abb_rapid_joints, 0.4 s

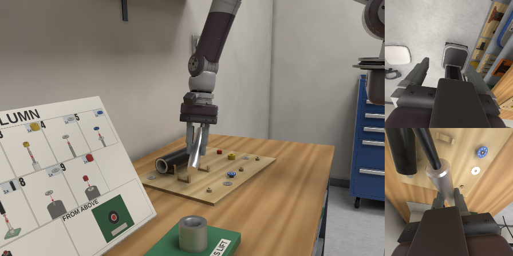R joints 87 51 16 91 28 23 49, 121 -612 105, 19 -2 -98, -30 95 -7, 27. L joints -5 18 21 115 0 26 5, 382 157 232, 0 0 -100, 0 -100 0, 94. Torso joints 808. Base. Camera 879 -250 356, -88 -43 -22, -44 90 -2
T_ROB_R: MoveAbsJ [87.4,50.6,16.0,91.0,28.2,23.3,48.5], vmax, fine, tool0;
T_ROB_R: g_MoveTo 27.3;
T_ROB_L: MoveAbsJ [-5.4,17.6,21.4,115.5,-0.1,25.7,5.5], vmax, fine, tool0;
T_ROB_L: g_MoveTo 94.0;
Set_torso [807.6];
Set_base [0.0,0.0,0.0];

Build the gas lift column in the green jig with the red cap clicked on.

T_ROB_R: MoveAbsJ [79.5,46.5,16.8,98.8,11.8,11.9,56.2], vmax, fine, tool0;
T_ROB_R: g_MoveTo 17.3;
T_ROB_L: MoveAbsJ [-5.3,17.6,21.4,115.4,0.0,25.7,5.3], vmax, fine, tool0;
